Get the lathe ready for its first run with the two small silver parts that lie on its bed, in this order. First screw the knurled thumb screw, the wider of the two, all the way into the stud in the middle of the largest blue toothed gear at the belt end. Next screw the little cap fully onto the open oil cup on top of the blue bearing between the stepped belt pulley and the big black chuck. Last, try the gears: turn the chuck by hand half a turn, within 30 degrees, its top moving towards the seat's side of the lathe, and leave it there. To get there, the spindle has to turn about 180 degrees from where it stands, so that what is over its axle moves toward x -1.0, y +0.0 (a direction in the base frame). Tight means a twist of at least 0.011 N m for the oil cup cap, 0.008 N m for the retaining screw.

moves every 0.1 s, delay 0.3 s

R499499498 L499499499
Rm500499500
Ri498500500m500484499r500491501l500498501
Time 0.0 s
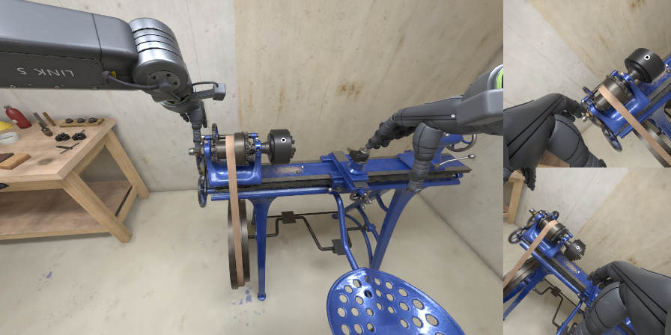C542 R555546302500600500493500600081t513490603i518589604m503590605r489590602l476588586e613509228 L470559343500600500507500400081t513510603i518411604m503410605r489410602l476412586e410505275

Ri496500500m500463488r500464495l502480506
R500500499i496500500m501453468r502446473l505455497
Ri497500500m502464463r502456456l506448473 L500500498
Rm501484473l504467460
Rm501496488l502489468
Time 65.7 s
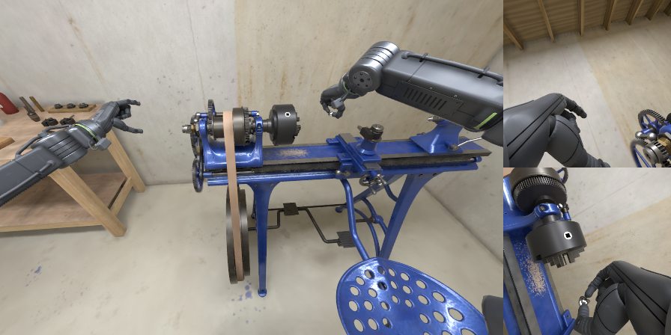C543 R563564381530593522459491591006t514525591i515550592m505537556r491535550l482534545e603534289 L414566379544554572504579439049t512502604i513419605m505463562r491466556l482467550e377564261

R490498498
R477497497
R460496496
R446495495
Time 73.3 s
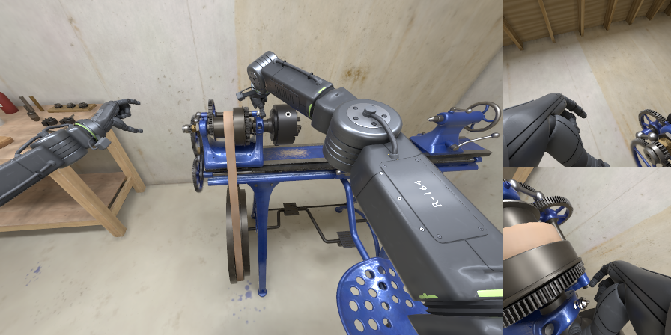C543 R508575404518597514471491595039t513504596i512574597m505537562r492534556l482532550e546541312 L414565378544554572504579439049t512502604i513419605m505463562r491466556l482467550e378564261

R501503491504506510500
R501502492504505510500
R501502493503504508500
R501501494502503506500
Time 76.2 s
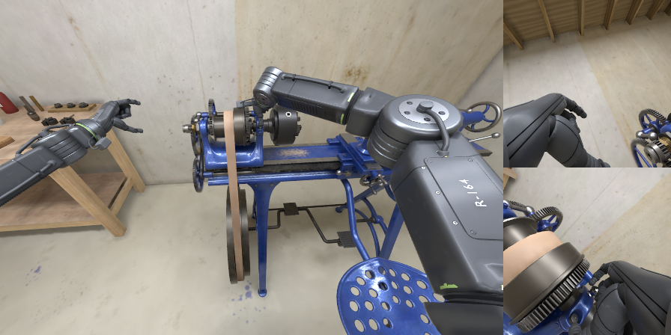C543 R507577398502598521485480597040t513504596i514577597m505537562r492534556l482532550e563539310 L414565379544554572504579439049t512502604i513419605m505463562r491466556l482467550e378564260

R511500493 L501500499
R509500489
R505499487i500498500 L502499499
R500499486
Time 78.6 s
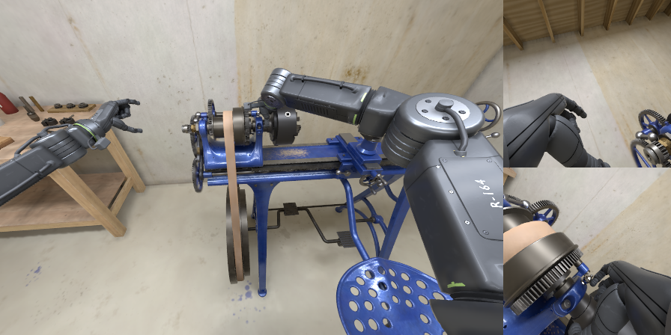C543 R511577394502598521485479597039t513504596i511576597m505537563r492534556l482532550e569538309 L414565378544554572504579439049t512502604i513419605m505463562r491466556l482467550e377564260

R482500502
R483499510i502503501
R490497519i502505500
R505496520i501506500
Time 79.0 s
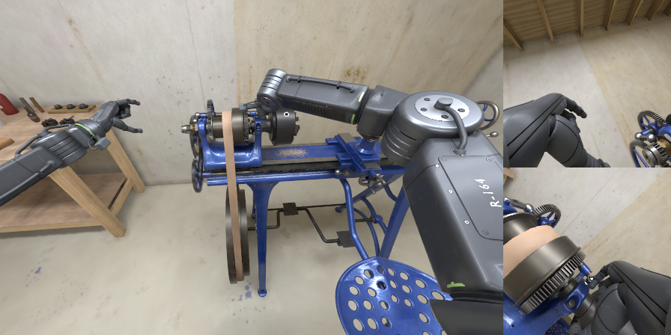C542 R507577394502598522485479597036t513504596i512569597m505537563r492534556l482532550e566538310 L414565379543554572504579439049t512502604i513419605m505463562r491466556l482467550e377564261

R518495516i499502499 L503498498
R520496508
R513497503i499500500 L502498497
hold
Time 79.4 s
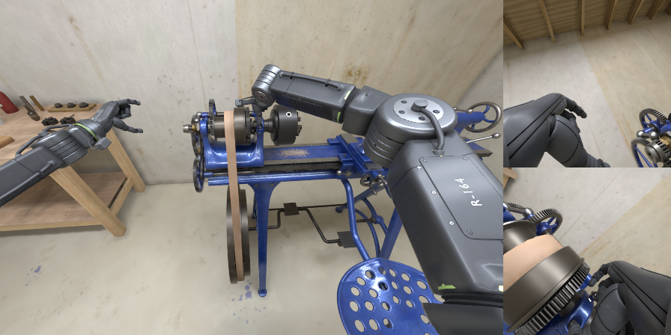C543 R507576399502598521485480597039t513504596i514575597m505537563r492534556l482532550e562539310 L414566379544554572504579439049t512502604i513419605m505463562r491466556l482467550e378564260

hold
R501500499
L502499499
R502496498
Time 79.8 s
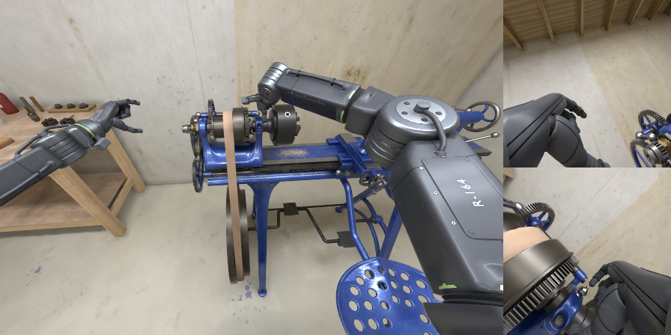C543 R510576401502598521485479597039t513504596i513575597m505537563r492534556l482532550e562539311 L414565379544554572504579439049t512502604i513419605m505463562r491466556l482467550e378564261

R502491498
R504482498
R509472498
R521466496500500502500e513485494
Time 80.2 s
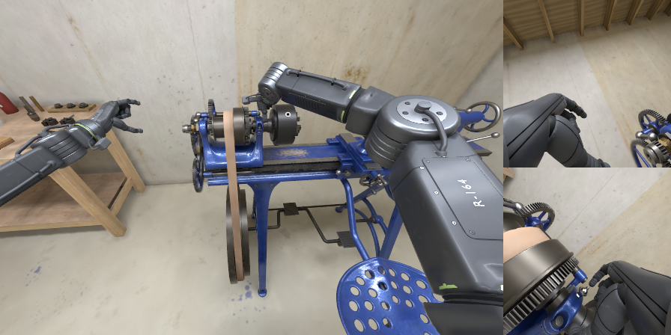C543 R510575401502598521485479597039t513504596i513575597m505537563r492534556l482532550e562539311 L414565378544554572504579439049t512502604i513419605m505463562r491466556l482467550e377564261

R535466492499500506500
R547474488497500510500
R555484485495500514500
R559492484494500517500
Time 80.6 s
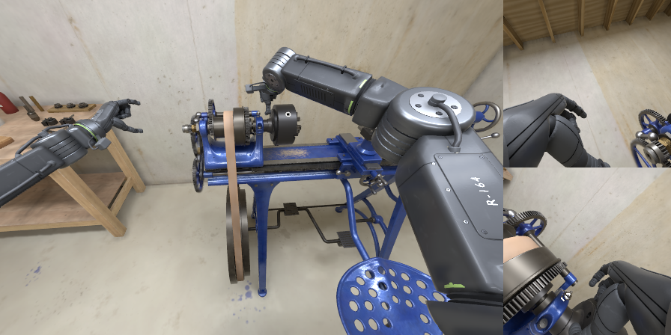C543 R515565400500598521485479597039t513504596i513575597m505537563r492534556l482532550e567535309 L414566378544554572504579439049t512502604i513419605m505463562r491466556l482467550e378564261

R560497483493500519500
R555499484494500518500e546513481
R546499486495500515500
R532499490496500510500
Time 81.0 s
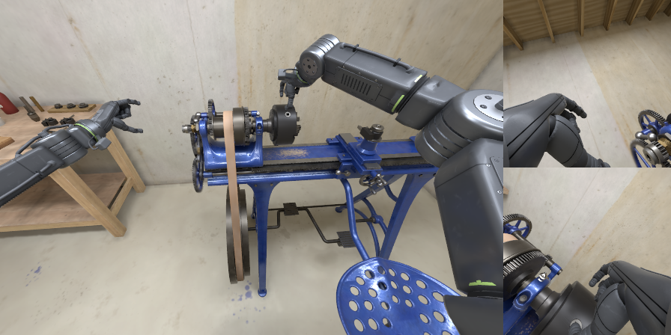C543 R533561395483597516489482598039t513504596i513575597m505537563r492534556l482532550e585537303 L414565379544554572504579439049t512502604i513419605m505463562r491466556l482467550e377564261

R517500494
R507500497
hold
hold
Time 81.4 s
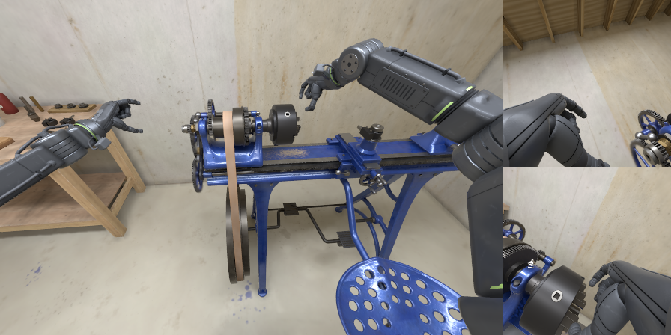C543 R544561391469595511491485598039t513504596i513575597m505537563r492534556l482532550e595540298 L414565379544554572504579439049t512502604i513419605m505463562r491466556l482467550e377564261

L500499498
hold
hold
hold
R499500499
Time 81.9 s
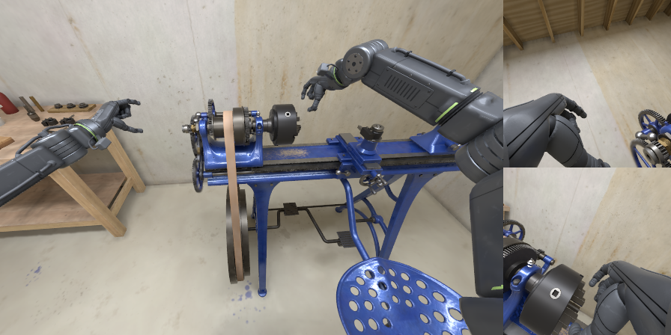C543 R545561391469594511491486599039t513504596i513575597m505537563r492534556l482532550e595540298 L414565379544554572504579439049t512502604i513419605m505463562r491466556l482467550e377564261

hold
L501499499
hold
hold
Rt504501501i500503500m500500501
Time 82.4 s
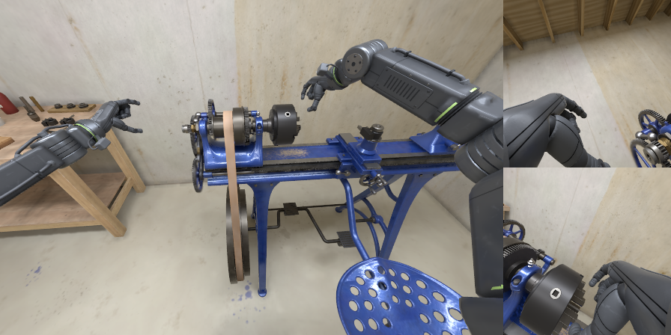C543 R544561391469595511491486599039t513504596i513575597m505537563r492534556l482532550e595540298 L414565379544554572504579439049t512502604i513419605m505463562r491466556l482467550e377564261

Rt525515503i501511500m499499513r500499503l500500501
Rt543535495i504527497m498524538r498507529l500500511
Rt543553481i506535490m498569537r494543545l494518534
Rt521562468i506529488m499586512r492580527l485553532
Rt495554467i506519487m500566489r493580498l484566512
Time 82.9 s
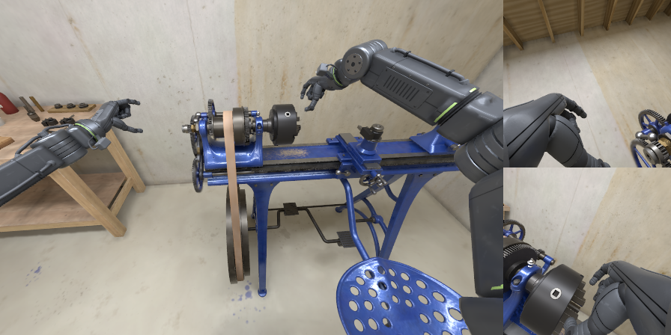C543 R544561391469595511491486599033t536516599i514587598m504537579r492532563l482532553e595540298 L414565379544554572504579439049t512502604i513419605m505463562r491466556l482467550e377564261

Rt487533479i504510492r499550481l487551491
Rt489513492i502502499m500506495
Rt495495506i495482516m500484509r502497502l498505496
Rt493481512i492454525m500444512r503459518l501487507
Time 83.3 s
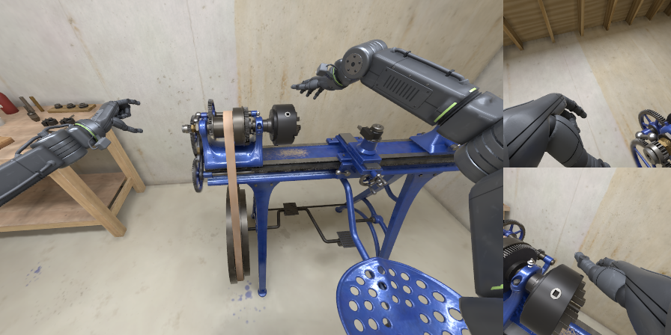C543 R544561391469595511491486599025t556583563i521619583m503623592r484617587l467594580e595540298 L414565379544554572504579439049t512502604i513419605m505463562r491466556l482467550e377564261

Rt484470512i493432519m501420485r505423502l510451508
Rt474464502i498440507m502434464r506424469l515436483
Rt475469495r505454458l513451467
Rt482479493i501485497r502487471l508481470
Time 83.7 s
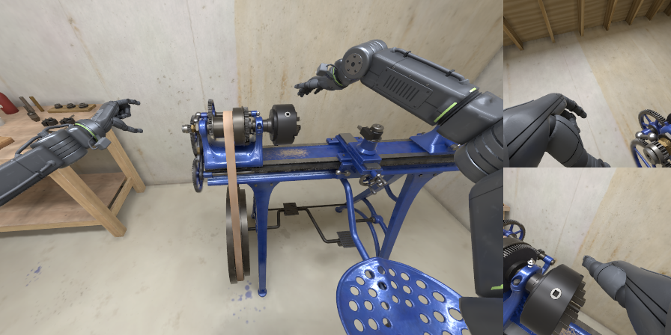C543 R544561391469595511491486599000t544569574i514578607m503569602r487579601l468581585e595540298 L414565379544554572504579439049t512502604i513419605m505463562r491466556l482467550e377564261

Rt491490496m500498494l503498487
Rt496498498i500498500m500500495r500500495l501500495
R501505499500500502500t498499499i500498500m500500496r500500496l500500496
R503514500499500504500
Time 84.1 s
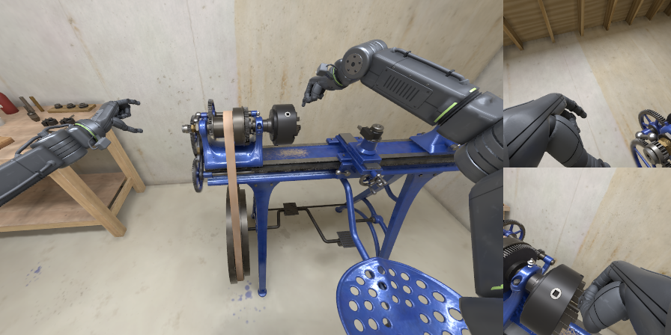C543 R544561391469595511491486599000t519539568i514542605m505537566r492533560l481533554e595540298 L414565379544554572504579439049t512502604i513419605m505463562r491466556l482467550e377564261

R504528501498500506500l500500499
R506542502497500509500t500499500
R504548502498500510500
R501545502499501510500
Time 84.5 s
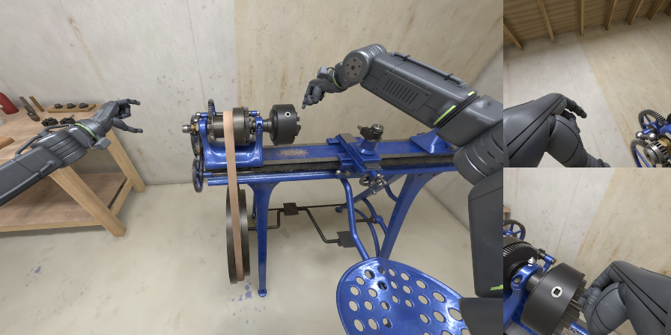C543 R545565392466594510491487599000t517538567i515540604m505537562r492533556l481533550e596542298 L414565379544554572504579439049t512502604i513419605m505463562r491466556l482467550e377564261

R496534501502501507500e503517499
R492522500504500504500
R491512498504500502500
R493505498
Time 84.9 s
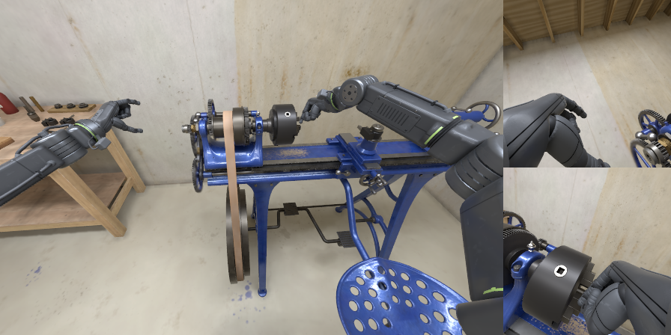C543 R545580393456589509493487599000t518537568i515540604m505537562r492533556l481533550e598551297 L414565379544554572504579439049t512502604i513419605m505463562r491466556l482467550e377564261

hold
hold
hold
R501506497508500500500
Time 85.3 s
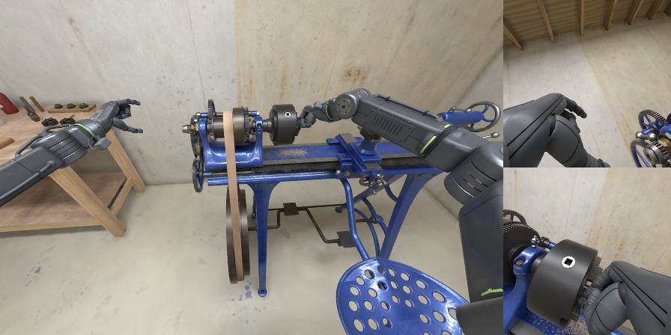C543 R543583393455588512493484598000t518537568i515540604m505537562r492533556l481533550e598552297 L414565379544554572504579439049t512502604i513419605m505463562r491466556l482467550e377564261

R501511496515500501500
R500515496515500501500
R500517497510499501500i500499500
R500518499
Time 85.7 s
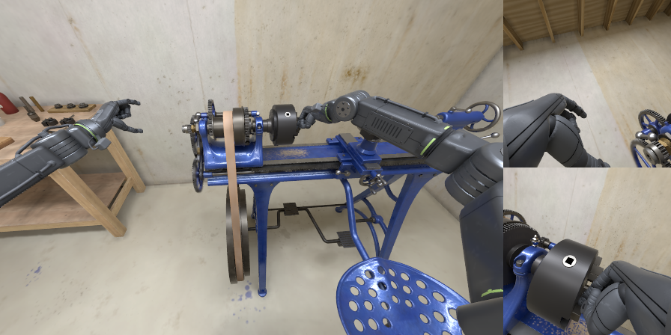C543 R543584393455587518494476597000t518537568i515540604m505537562r492533556l481533550e600553296 L414565379544554572504579439049t512502604i513419605m505463562r491466556l482467550e378564261

R500517502i500498500
hold
Ri500499500
R500517503498501499500i499500500
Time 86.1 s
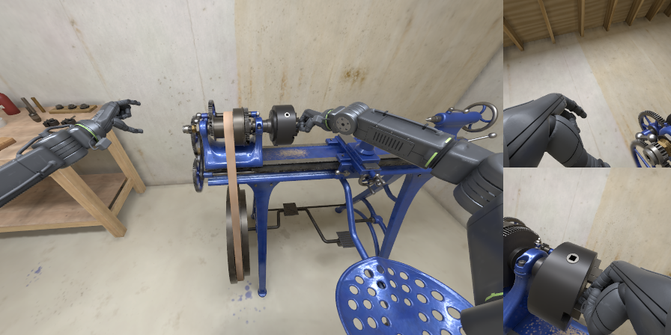C542 R543585394453584527493466594000t518537568i515542605m505537562r492533556l481533550e602556296 L414565379544553572504579439049t512502604i513419605m505463562r491466556l482467550e378564263

R500517502499501499500
Ri499499500
R500517503499500499500
R500517503499500499500
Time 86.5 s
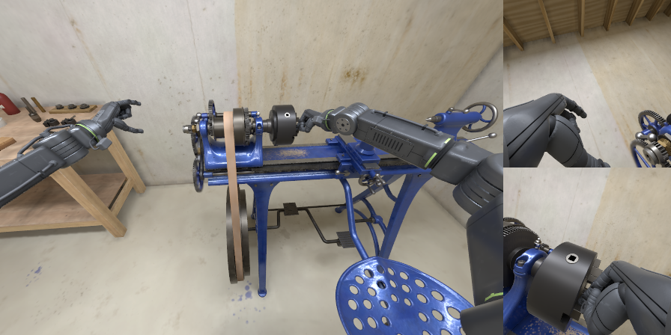C542 R543585394453584528494465594000t518537568i514541605m505537562r492533556l481533550e602556296 L414565380544553572504579439049t512502604i513419605m505463562r491466556l482467550e378564263

R500517503499500499500
R500517502500500500500i500499500
R500517502
R500517502500500499500
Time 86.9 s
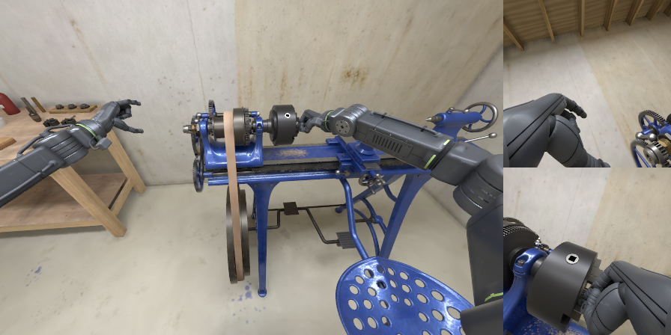C542 R543585394453583529494464593000t518537568i515540604m505537562r492533556l481533550e603556296 L414565380544553572504579439049t512502604i513419605m505463562r491466556l482467550e378564263

R500517502500500499500i499501500
R500517503501500499500
R500517503501500500500
R500517503501500500500i500499499
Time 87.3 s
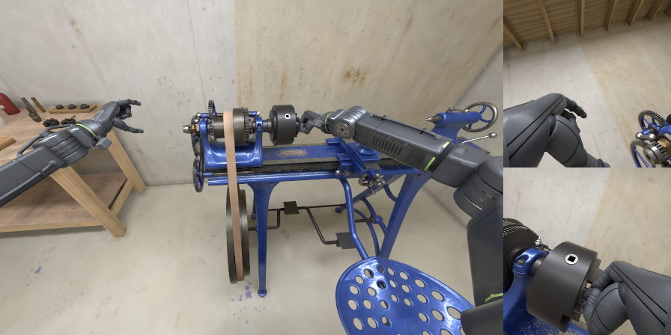C542 R542586394453582531494461592000t518537568i515540604m505537562r492533556l481533550e603557295 L414565380544553572504579439049t512502604i513419605m505463562r491466556l482467550e378564263

R500517503502500499500i499500500
R500517503502500499500
R500517502502500499500
R500517502502500500500i499500500
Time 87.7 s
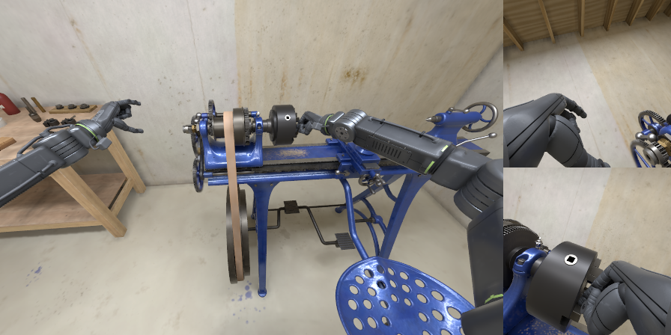C542 R543586394452581535494458590000t518537568i515539604m505537562r492533556l481533550e603558295 L414565380544553572504579439049t512502604i513419605m505463562r491466556l482467550e378564263

R500517503503500500500
R500517504503501500500i500499500
R500517503503501499500
R500517503503501499500i499501500
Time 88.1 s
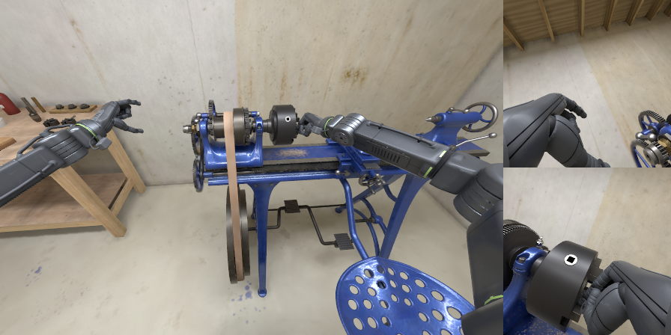C542 R543587394452579538494453588000t518537568i515539604m505537562r492533556l481533550e604560294 L414565380544553572504579439049t512502604i513419605m505463562r491466556l482467550e378564263

R500516504504500500500i499503501
R500516504504500500500
R500516505504500500500i499504501
R500516505504500500500i499503501
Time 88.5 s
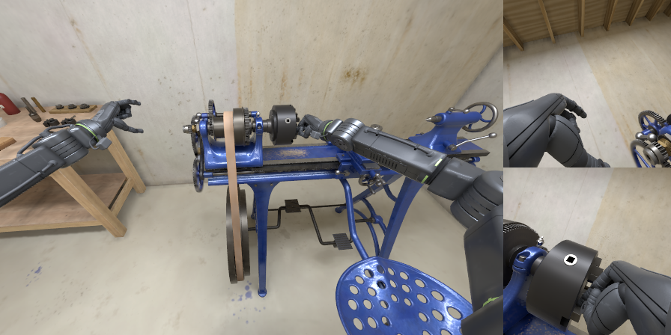C542 R543588395452577543494449586000t518537568i515538604m505537562r492533556l481533550e605564293 L414565380544553572504579439049t512502604i513419605m505463562r491466556l482467550e378564263

R500516505505500500500
R499516505505500500500
R499516505505501500500i499504501
R499516506506501500500i499505502
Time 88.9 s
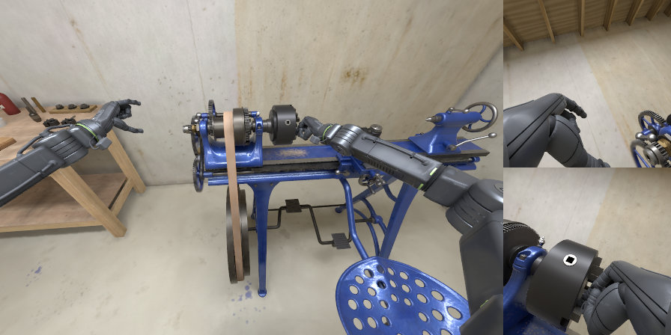C542 R542589395452573548494443582000t518537568i515538604m505537562r492533556l481533550e605568292 L414565380544553572504579439049t512502604i513419605m505463562r491466556l482467550e378564263

R499516506506501500500
R499516506506500500500
R499516507506500500500i498506502
R499516507507500500500
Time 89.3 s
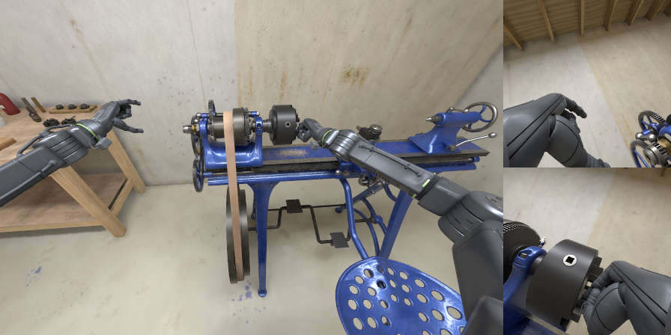C542 R542590395452569554495436577000t518537568i515538604m505537562r492533556l481533550e604575291 L414565380544553572504579439049t512502604i513419605m505463562r491466556l482467550e378564263

R499516508507501500500
R499516508507501500500i498507502
R499516508507501500500i498508502
R499516509507500501500i498509503
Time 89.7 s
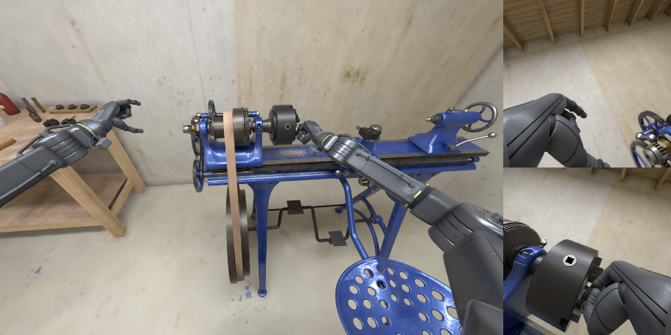C542 R542591396451564560495430571000t518537568i515538604m505537562r492533556l481533550e602582290 L414565380544553572504579439049t512502604i513419605m505463562r491466556l482467550e378564263

R499516510508500501500i498508502
R499516510508501501500
R499516510508501500500i497511503
R499516511508501500500i497512503
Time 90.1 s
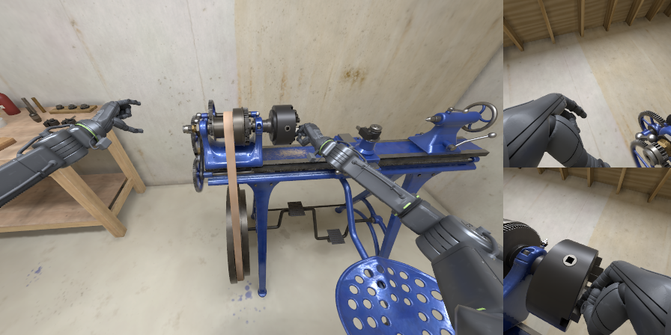C542 R542593396450557565496423564000t518537568i515537603m505537562r492533556l481533550e599590288 L414565380544553572504579439049t512502604i513419605m505463562r491466556l482467550e377564264

R499516512509501500500
R499516513509501501500i497512503
R499516513509501501500i497513504
R499516514509501501500i497514504
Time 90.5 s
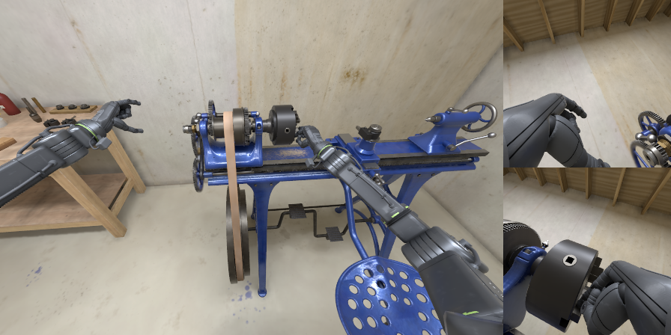C542 R542594397450549571496416555000t518536568i515537603m505537562r492533556l481533550e594598287 L414565380544553572504579439049t512502604i513419605m505463562r491466556l482467550e378564264

R499516515509501500500
R499517515508501500500i497515504
R499516516508501500500e473512506
R498516517507501500500i496516504
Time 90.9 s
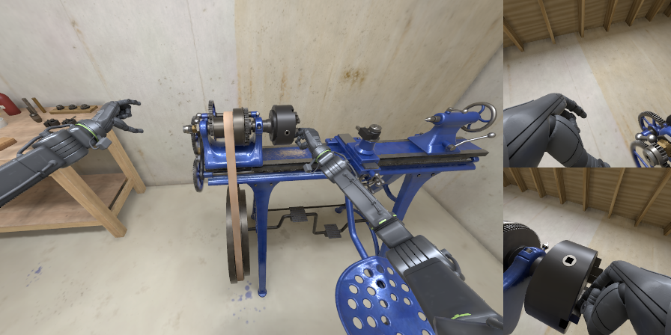C542 R542595398449539577497410544000t518537568i515537603m505537562r492533556l481533550e588604286 L414565380544553573504579439049t512502604i513419605m505463562r491466556l482467550e378564264

R498516518507501500500
R498515519506501501500i496517504
R498515519506501501500i496518504
hold
